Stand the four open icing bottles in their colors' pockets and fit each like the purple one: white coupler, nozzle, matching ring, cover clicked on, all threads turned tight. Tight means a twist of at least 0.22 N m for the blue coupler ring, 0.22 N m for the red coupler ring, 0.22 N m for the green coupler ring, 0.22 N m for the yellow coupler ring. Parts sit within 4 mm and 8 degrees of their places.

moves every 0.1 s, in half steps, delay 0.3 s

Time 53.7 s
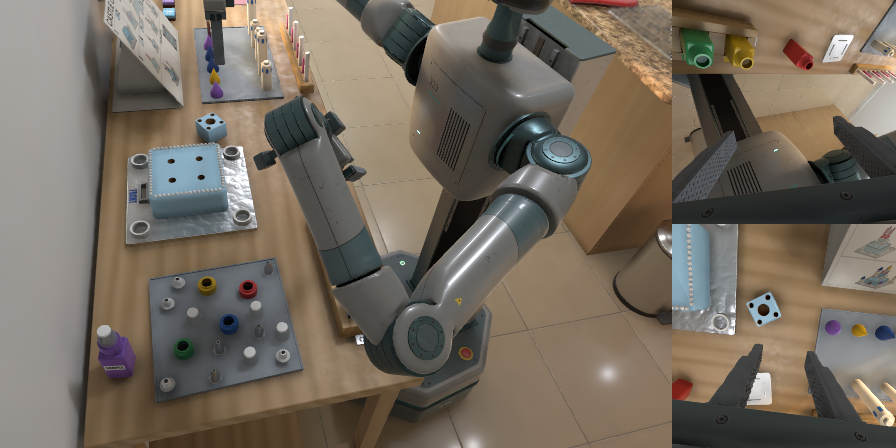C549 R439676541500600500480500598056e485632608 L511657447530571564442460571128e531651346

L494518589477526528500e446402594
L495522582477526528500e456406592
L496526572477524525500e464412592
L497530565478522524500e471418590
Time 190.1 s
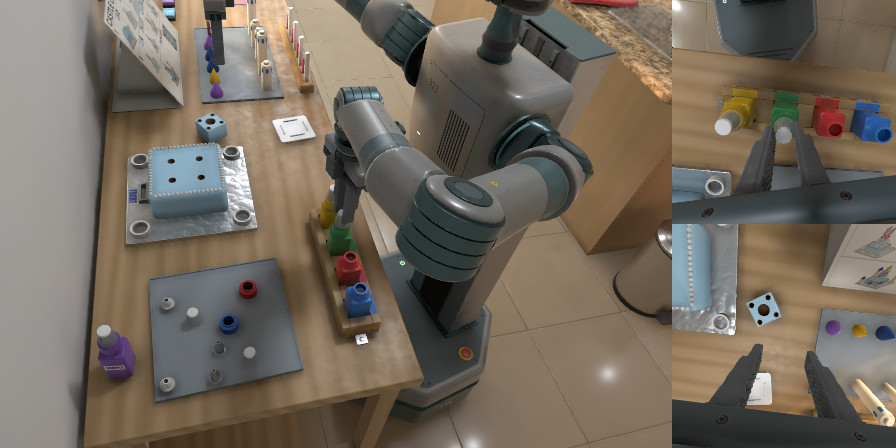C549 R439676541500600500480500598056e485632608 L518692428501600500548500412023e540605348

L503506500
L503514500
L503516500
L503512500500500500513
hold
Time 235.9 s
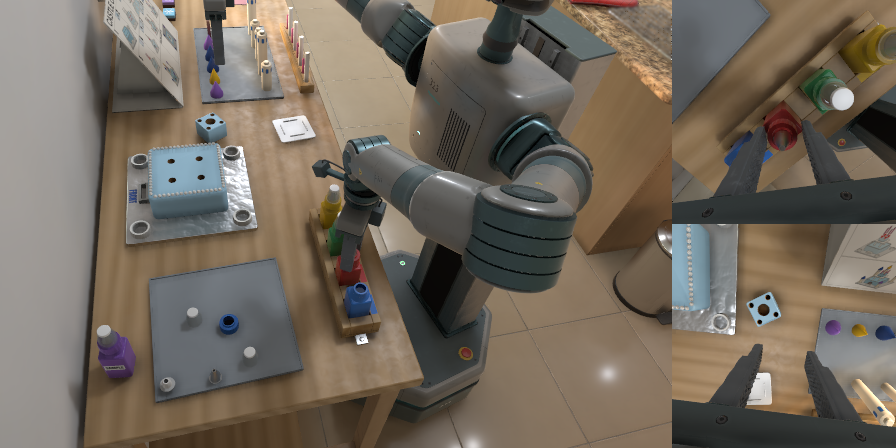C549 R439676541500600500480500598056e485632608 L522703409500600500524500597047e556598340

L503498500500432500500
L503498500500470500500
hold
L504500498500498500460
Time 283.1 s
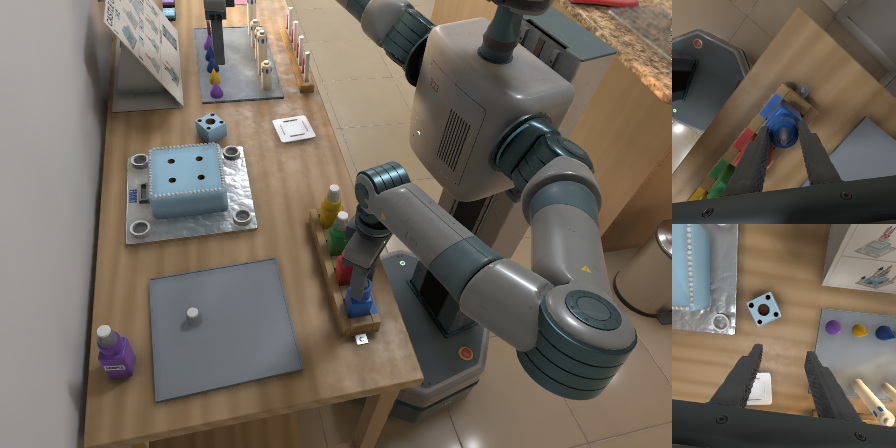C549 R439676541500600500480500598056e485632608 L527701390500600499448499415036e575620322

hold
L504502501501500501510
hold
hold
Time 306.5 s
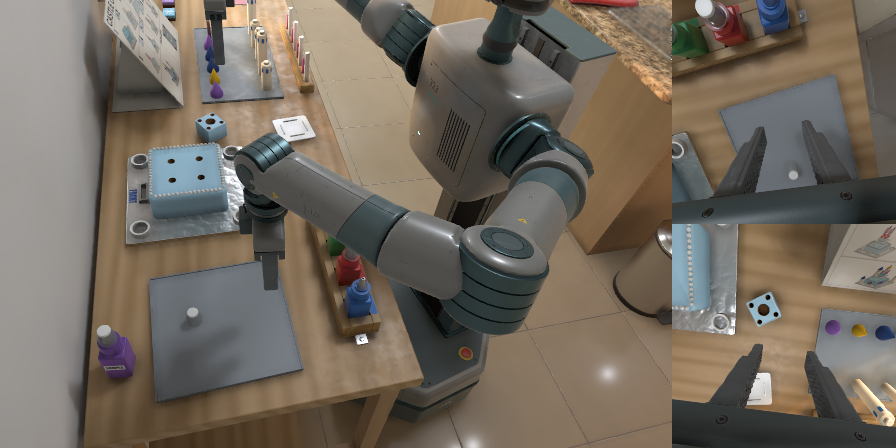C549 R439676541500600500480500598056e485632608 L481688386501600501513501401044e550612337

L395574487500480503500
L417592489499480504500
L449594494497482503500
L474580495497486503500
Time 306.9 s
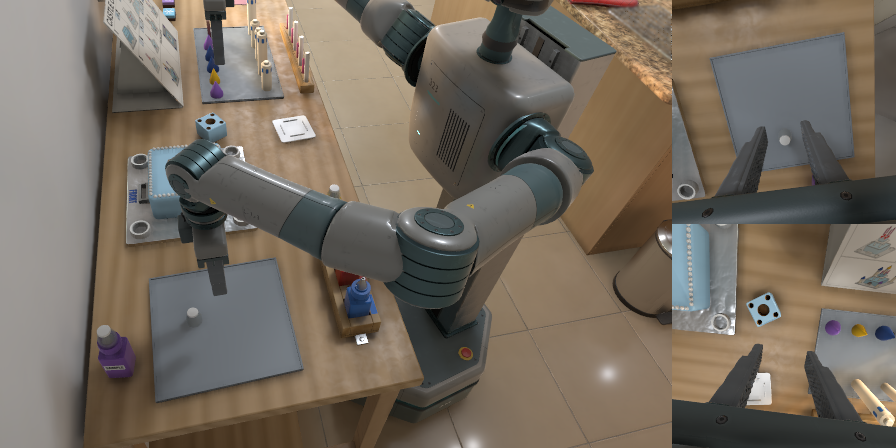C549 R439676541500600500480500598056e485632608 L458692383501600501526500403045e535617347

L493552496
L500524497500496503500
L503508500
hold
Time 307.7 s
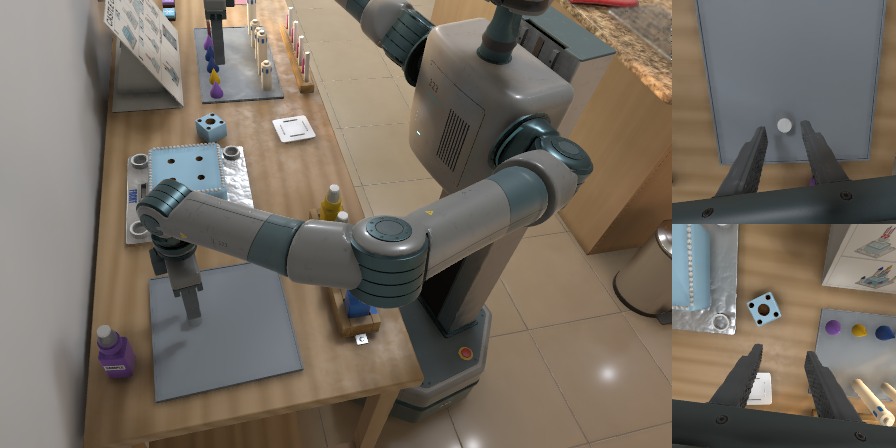C549 R439676541500600500480500598056e485632608 L447711382500600500538500407045e526629353

L503562500
L503562500
L503552500
L501540499
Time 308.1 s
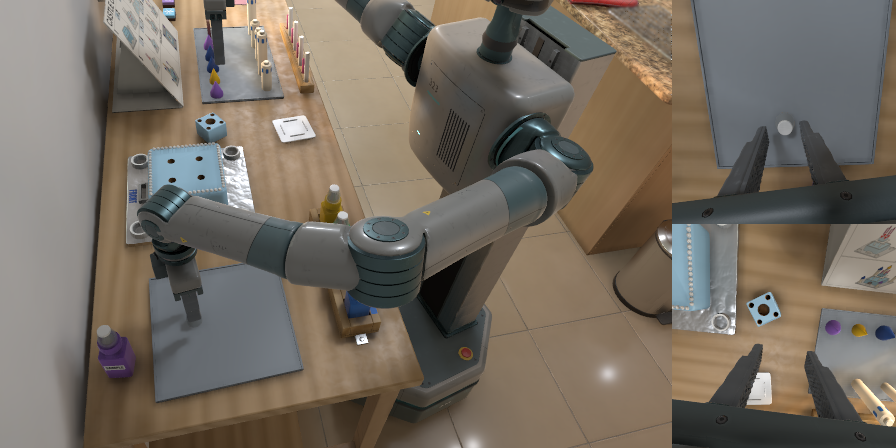C549 R439676541500600500480500598056e485632608 L446716382500600500538500407042e525632354

L503524500
L503510500
hold
L504498498500500500460
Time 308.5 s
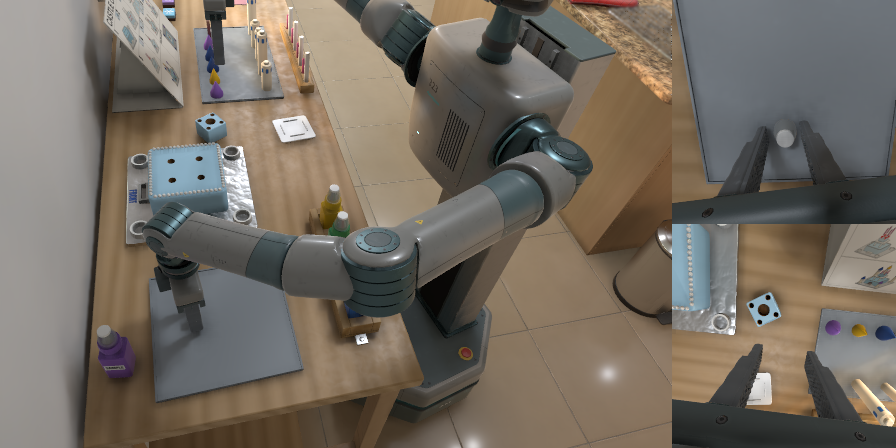C549 R439676541500600500480500598056e485632608 L446724382500600500538500407042e525636354

L504498498500500500460
L503498500500500500462
hold
hold
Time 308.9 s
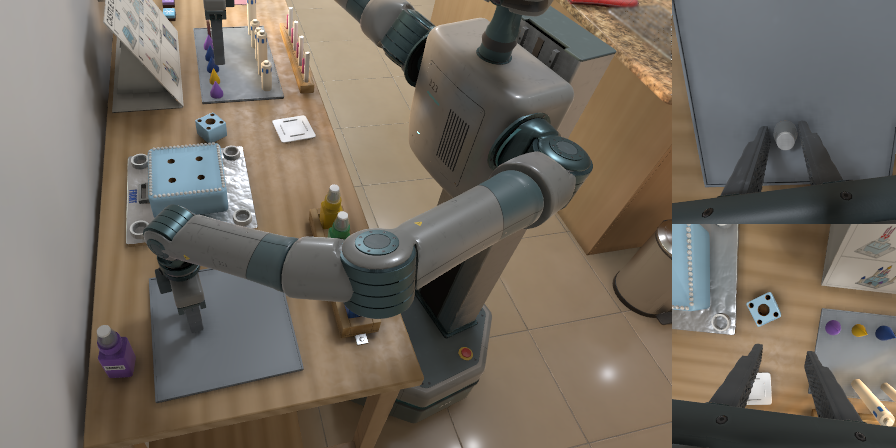C549 R439676541500600500480500598056e485632608 L446725382500600500538500407029e525637354

hold
L501472499
L504444498e503468503
L511408500500494500500e510448498
L526388502500490500500e518434492
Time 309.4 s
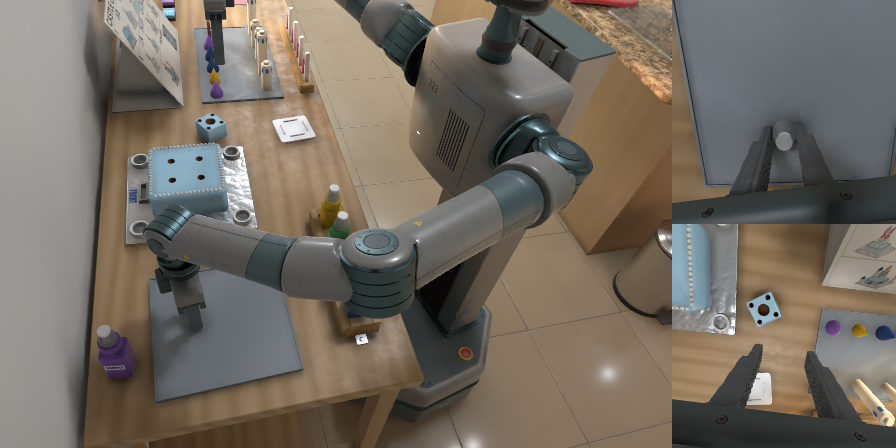C549 R439676541500600500480500598056e485632608 L446725382500600500538500407028e524637354

L548382504500484500500e536424479
L570388507500482500500
L592404506501480499500
L606418508501480499500
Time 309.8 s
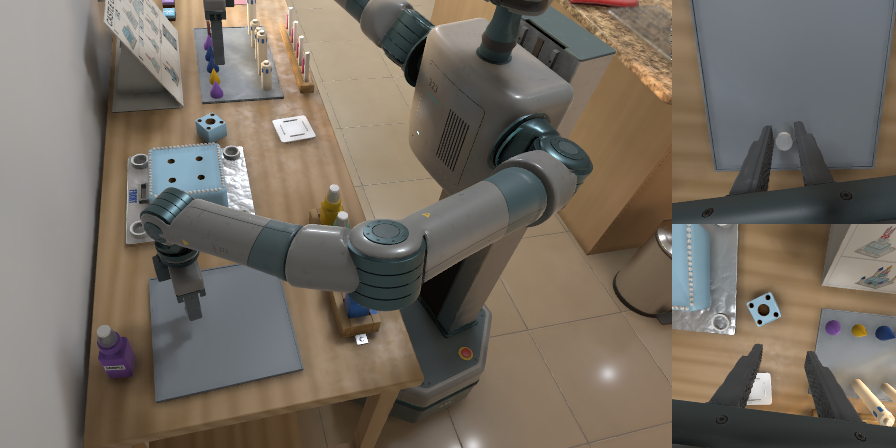C549 R439676541500600500480500598056e485632608 L447713382500600500540500408028e527629353

L619436509501480499500e576448450
L626450510501478499500e580452451
L632462510501478499500e582460453
L636472512500478497500e582468456
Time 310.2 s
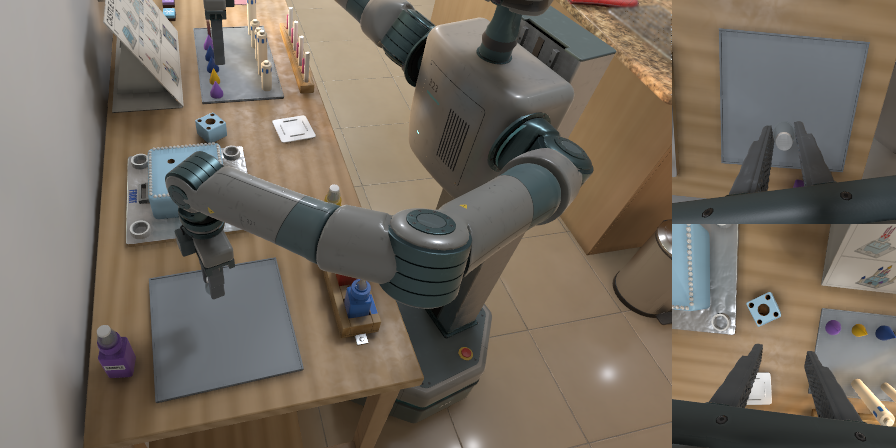C549 R439676541500600500480500598056e485632608 L461695384499600500550500413028e537617346

L636480512500478497500e582474459
L638486513500480497500e582478461
L638492513503480497500e583484463
L638494513503480497500
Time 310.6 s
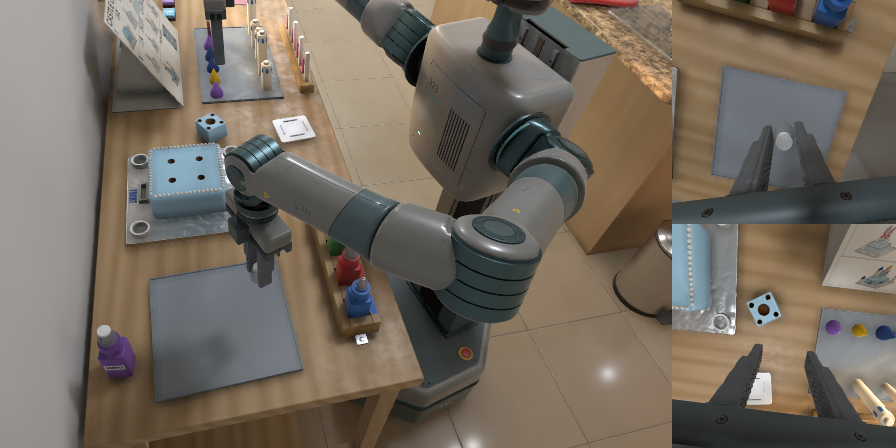C549 R439676541500600500480500598056e485632608 L482688385499600500560501420028e552609337

L636498512501478499500
L634500512501478499500
L614500510500482497500e566496476
L589500506500486497500e550496484
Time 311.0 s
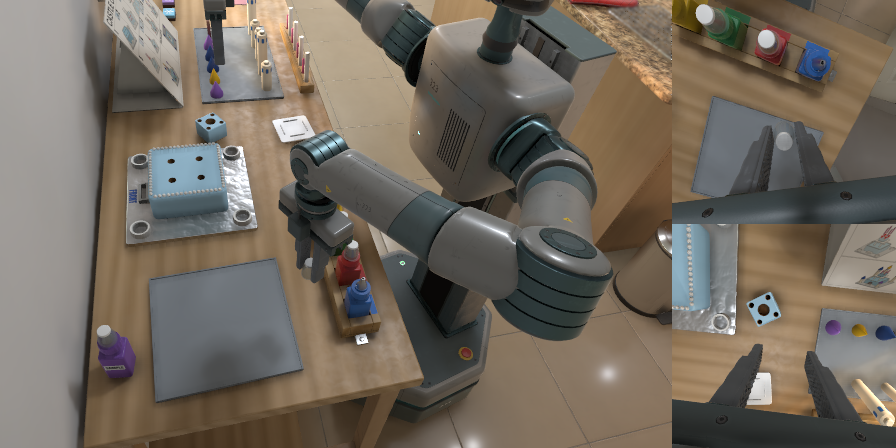C549 R439676541500600500480500598056e485632608 L504686387499600500570500428028e567605330

L554500503e529496492
L527500503e513500495
Le501500499
hold
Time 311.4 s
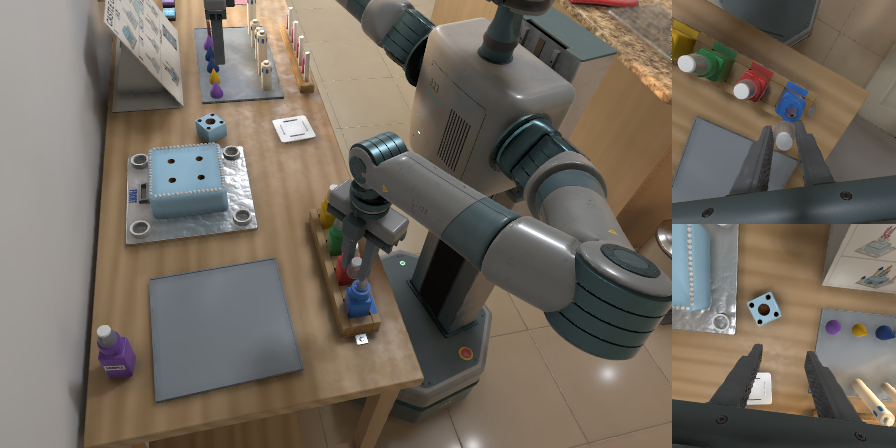C549 R439676541500600500480500598056e485632608 L524686389499600500577500436028e579604326

hold
hold
L503520500
L503540500
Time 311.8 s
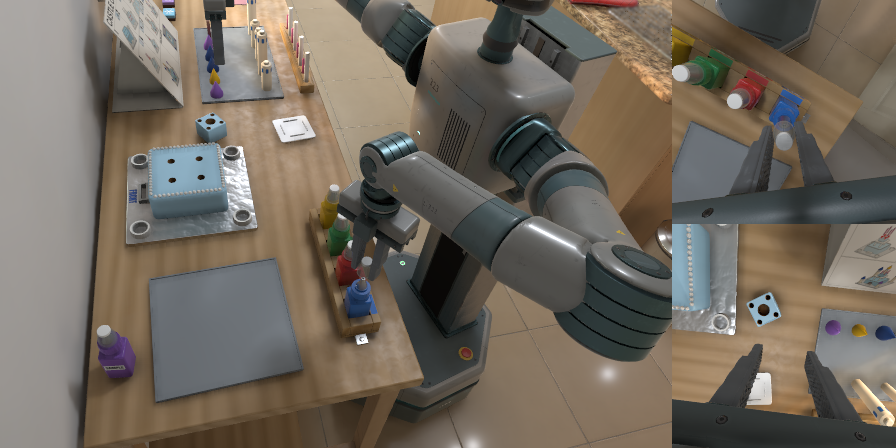C549 R439676541500600500480500598056e485632608 L527686390500600500578500438028e581604326

L503554500
L503552500
L503542500501500501500
L504534498e493516496
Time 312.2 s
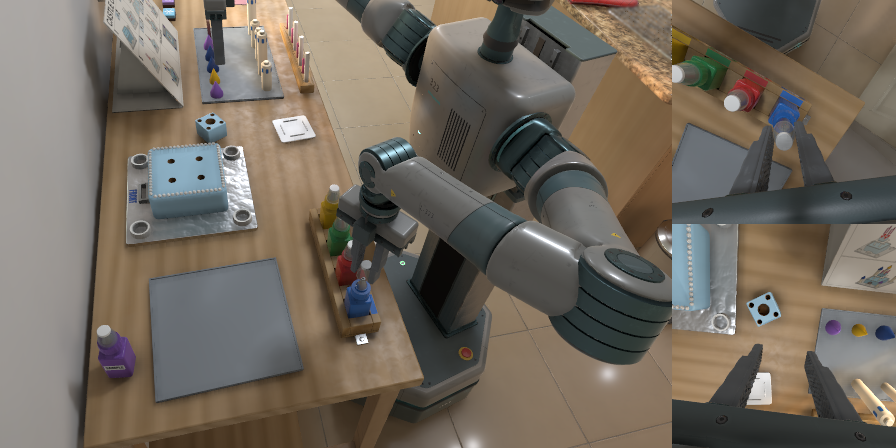C549 R439676541500600500480500598056e485632608 L527690390500600500578499438028e580605325

L504520498
hold
L503502500
hold
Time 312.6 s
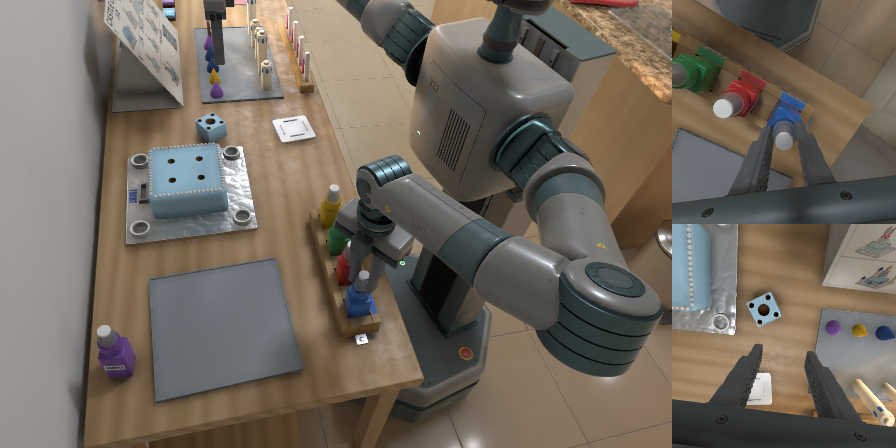C549 R439676541500600500480500598056e485632608 L527697389500600500578500438029e578610324

hold
L503500500500500500510
L503500500500500500508
hold
hold
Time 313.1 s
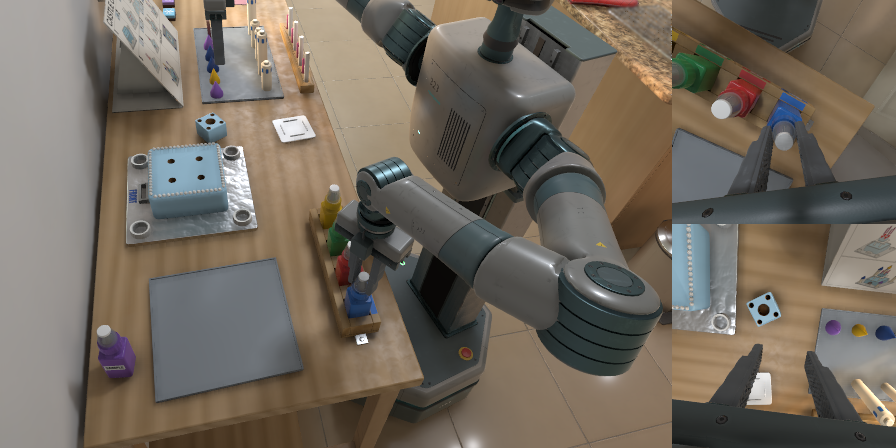C549 R439676541500600500480500598056e485632608 L527698389500600500578500438030e577610324

hold
L503494500
L503482500
L501466499
L501452499
L501446499
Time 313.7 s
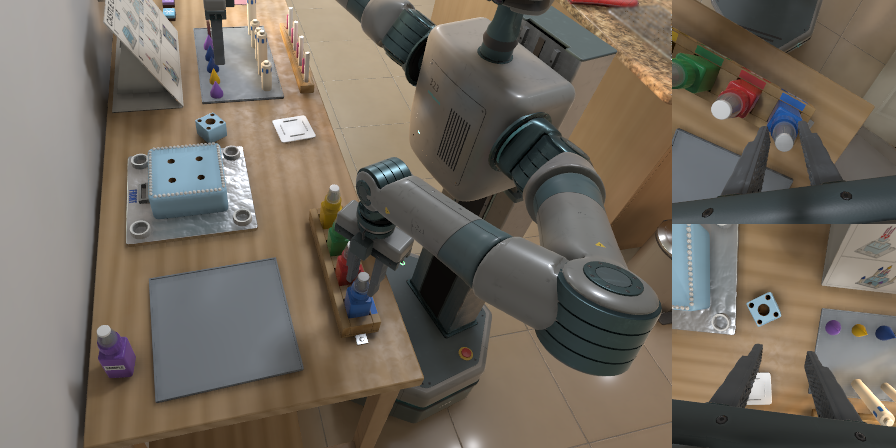C549 R439676541500600500480500598056e485632608 L527698390500600500578500438038e577610324

L503460500
L503478500
hold
L503498500500500500474
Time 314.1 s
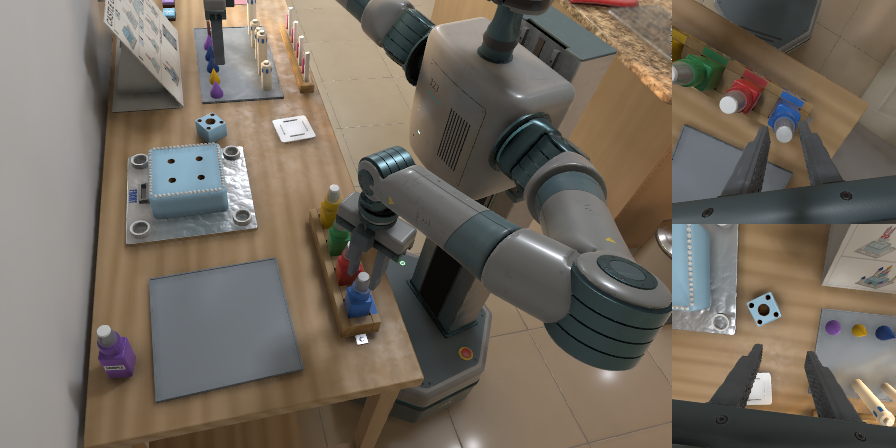C549 R439676541500600500480500598056e485632608 L527690389500600500578500438038e580606325

hold
hold
hold
hold
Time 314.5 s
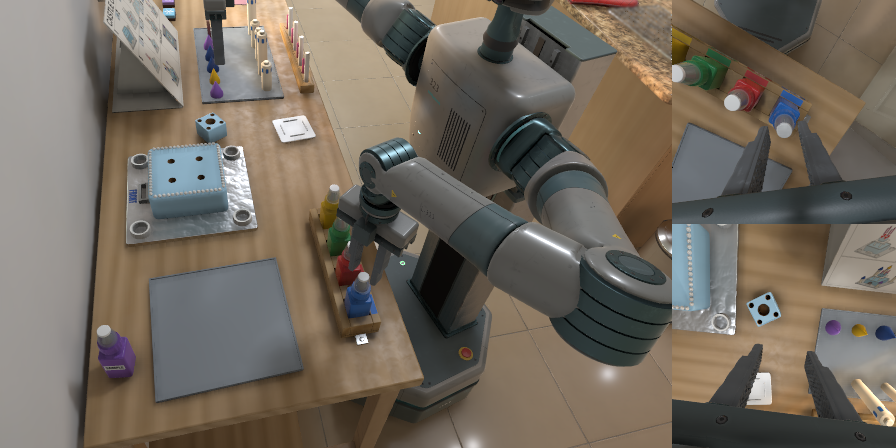C549 R439676541500600500480500598056e485632608 L527689390500600500578500438024e580606325

hold
L501500499
L501508499
L503516500
L503522500
L503522500
L503526500
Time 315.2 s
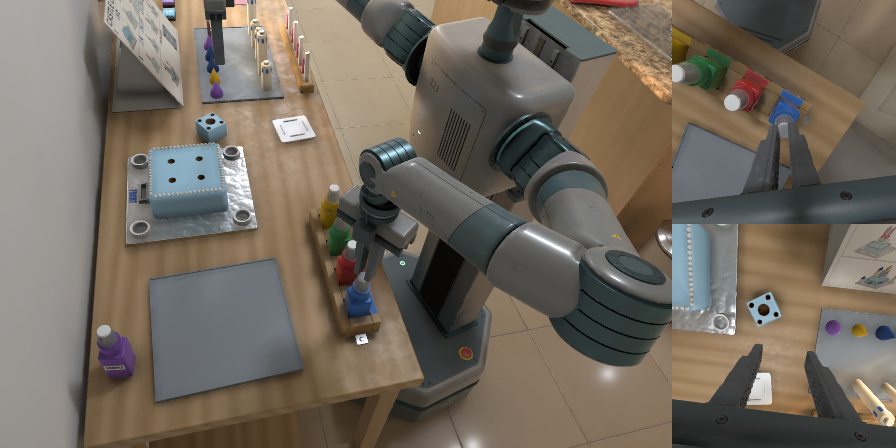C549 R439676541500600500480500598056e485632608 L527689389500600500578500438012e580606325

L501532499
L503532497
Le493512499
hold
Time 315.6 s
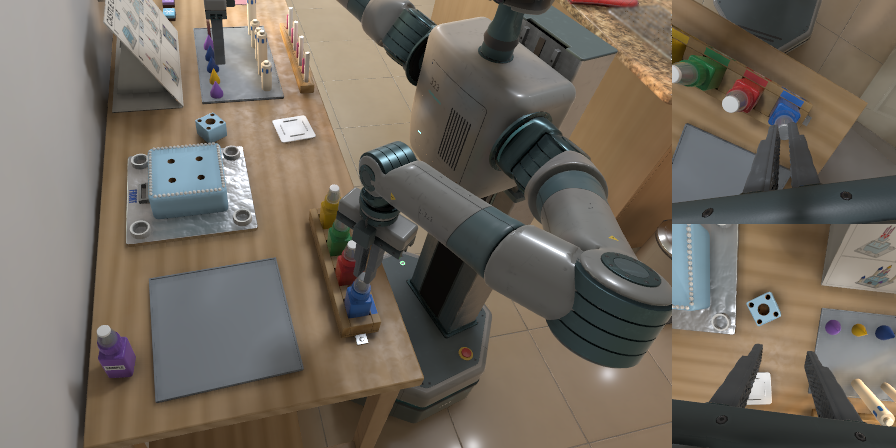C549 R439676541500600500480500598056e485631608 L527691390500600499578500438012e579607325

hold
hold
hold
L504512498
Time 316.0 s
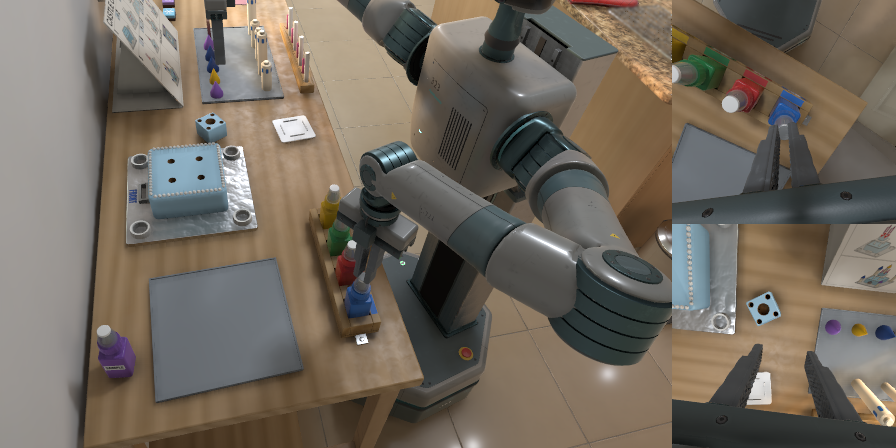C549 R439676541500600500480500598056e485632608 L527691390500600499578500438012e579606325

L503496500501500499523
L503494500
L503492500
hold
hold
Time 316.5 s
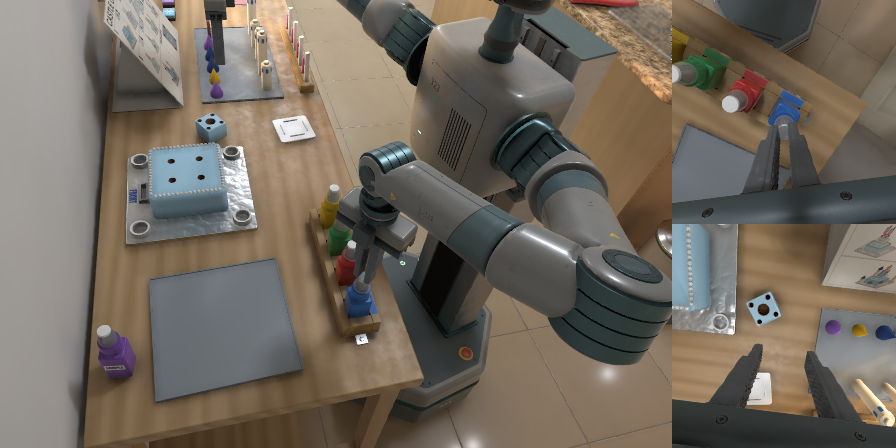C549 R439676541500600500480500598056e485632608 L527691390500600500578500438022e579606325

hold
L501502499
L501516499
L501530499
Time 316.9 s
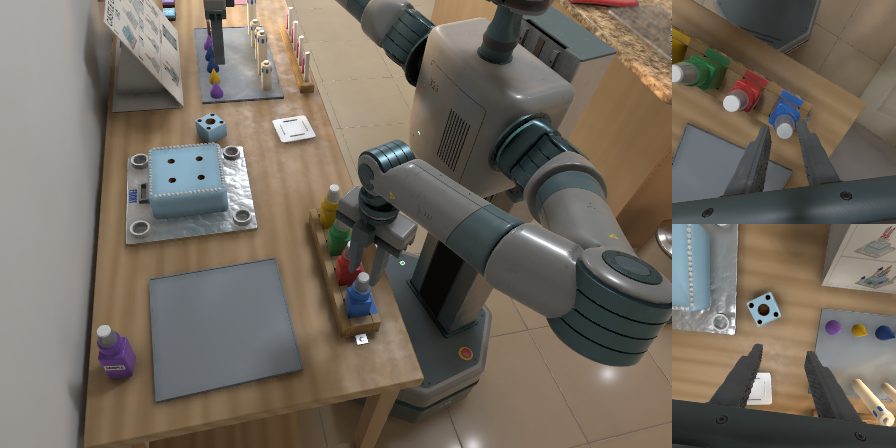C549 R439676541500600500480500598056e485632608 L527690390500600500578500438035e580606325

L504528498
L504518498
hold
hold
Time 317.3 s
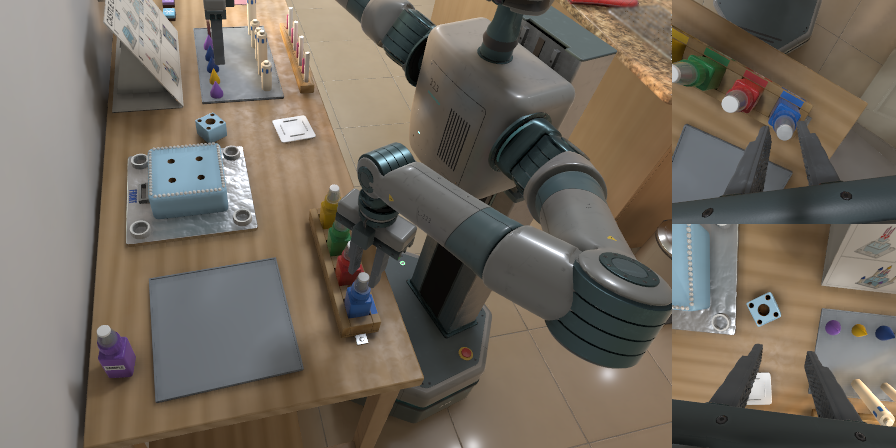C549 R439676541500600500480500598056e485632608 L527692390501600500578500438035e579607325

hold
L501498499500500500465
hold
hold
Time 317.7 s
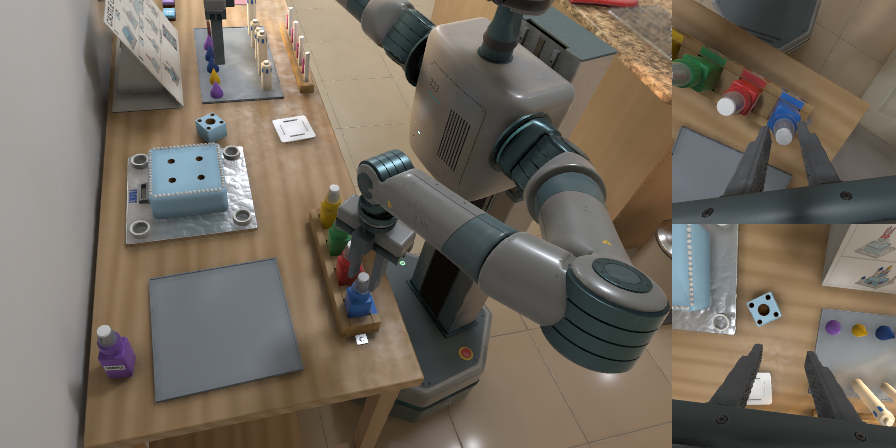C549 R439676541500600500480500598056e485632608 L527694390500600500578500438035e578608324

L503500500
hold
hold
hold
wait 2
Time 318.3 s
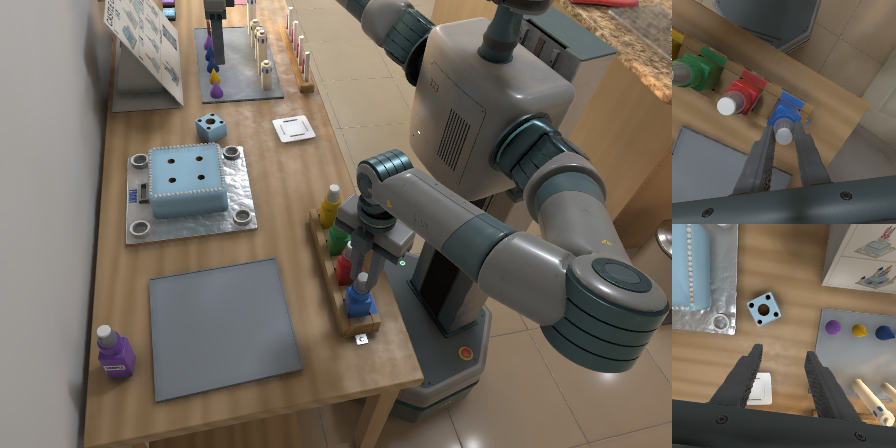C549 R439676541500600500480500598056e485632608 L527694390501600500578499438025e578608324

L501502499
hold
hold
L501490499
L503480500
L503478500
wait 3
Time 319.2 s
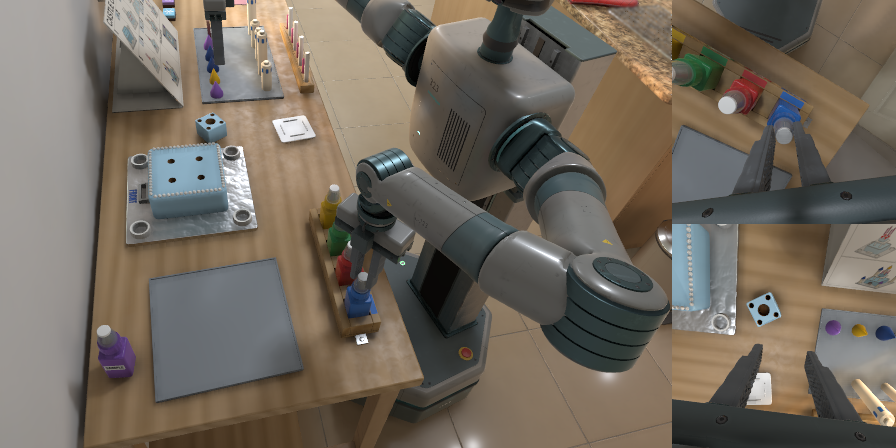C549 R439676541500600500480500598056e485632608 L527693389501600500579499438024e578608325

hold
L501504499
L501508499
L503512500e497502500
L503510500501500501514
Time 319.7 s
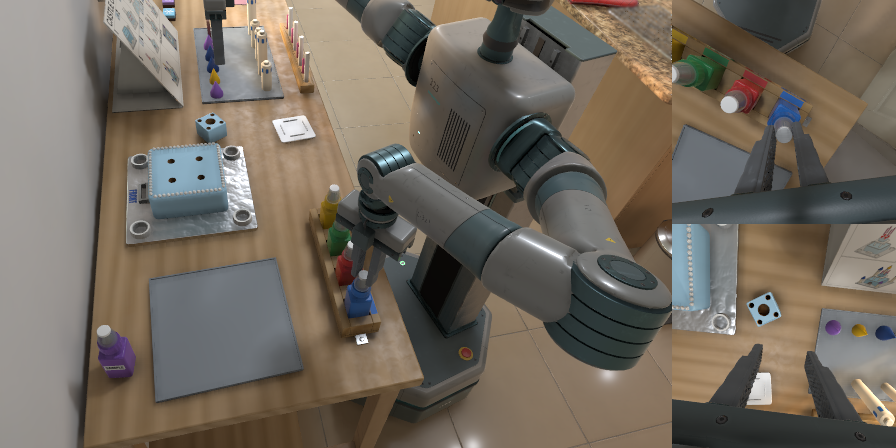C549 R439676541500600500480500598056e485632608 L527692390501600500578500438022e579607325

L503504500
L503500500
hold
hold
